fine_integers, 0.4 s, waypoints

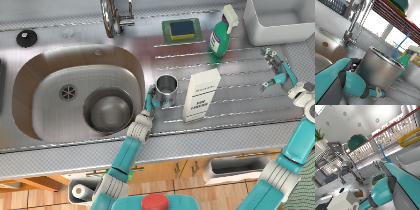R 420 -294 1068, 29 95 -7, 96 -30 0, 63, tips 10 -25 70, 14 87 70, 2 88 71, -8 88 69, -21 83 54. L 505 -83 799, 39 -92 -8, -92 -39 0, 63, tips 11 1 83, 13 -73 79, 2 -73 80, -8 -72 79, -18 -69 67. Camera 102 -11 1676, 38 -4 -92, -11 -99 0
41954,-29407,106817,-14876,-10937,-13818,6340,1006,-2452,6964,1422,8732,7038,249,8756,7117,-811,8809,6875,-2060,8335,5389,50461,-8323,79859,15653,-10341,14500,6340,1065,69,8273,1344,-7299,7886,222,-7315,8019,-837,-7247,7876,-1839,-6909,6732

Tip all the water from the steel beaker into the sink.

41884,-29445,106773,-14884,-10951,-13851,6330,1020,-2506,7025,1429,8744,7030,254,8699,7154,-806,8821,6866,-2057,8357,5396,50447,-8342,80479,15555,-10332,14504,5018,1139,-3339,7728,1366,-5916,8241,270,-5991,8124,-746,-6542,8045,-1844,-6960,6760
